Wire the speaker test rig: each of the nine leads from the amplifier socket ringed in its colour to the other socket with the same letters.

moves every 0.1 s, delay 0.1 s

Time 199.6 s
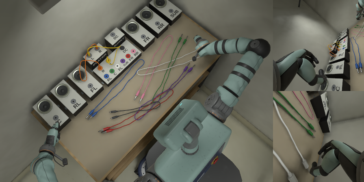C571 R595845447547586522458500591022t514516597i513563598m506537562e633756389 L411800310502587550496550413013t514478590i514443591m505463562e443786207

Ri500513504
Rt500493501
hold
hold
R502499502503500501500
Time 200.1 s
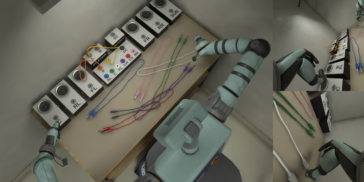C571 R595845447547586522458500591048t513498604i512580605m506537562e633756389 L411800310502587550496550413013t514478590i514443591m505463562e443786207

R504501505506499503500
R505503507509499504500
R505505508511499505500
R503508506508499504500
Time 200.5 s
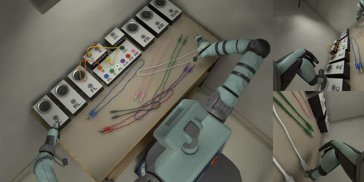C571 R596846449543585529457491590048t513498604i512580605m506537562e633757389 L411800310502587550496550413013t514478590i514443591m505463562e443786207

R502509502504500502500
R502508498
R503507495
R505504490
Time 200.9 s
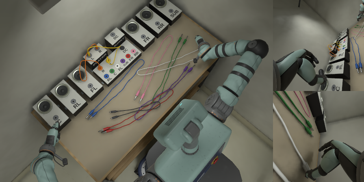C571 R596850451540584536457482589048t513498604i512580605m506537562e633761390 L411800311502587550496550413013t514478590i514443591m505463562e443786207

R506501486
R506499487
R505499491
R503499495
